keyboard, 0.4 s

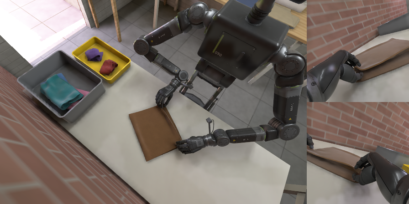R 123 861 380, -21 77 -60, -75 -52 -40, 19, tips 17 30 124, 21 61 125, 4 67 127, -13 65 121, -28 63 109. L 215 862 149, -58 81 6, 77 52 36, 18, tips 15 -29 125, 20 -64 125, 4 -62 125, -12 -61 122, -28 -63 109. Base. Camera 892, 6 90 42, 100 -7 0

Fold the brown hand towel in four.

R> d6 w6 z7 thumb -2 -4 0 index 0 5 0 middle 1 1 0 ring 0 4 -1 little 0 3 0 L> d8 r1 z7 thumb 0 2 0 index 1 -4 0 middle 1 -4 0 ring 0 -3 0 little 0 -3 0
